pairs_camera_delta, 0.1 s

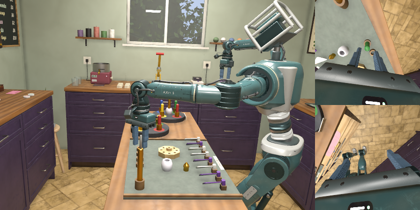R 445 -179 1733, -4 97 24, 58 -17 80, 110. L -66 144 994, -3 97 23, -77 -17 61, 36. Base. Camera 1368, 4 -97 -24

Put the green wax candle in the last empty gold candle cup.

R: position x=+0 y=+0 z=+0 | L: position x=+0 y=+6 z=+2 | base forward=+0 left=+0 turn_left=+0.0
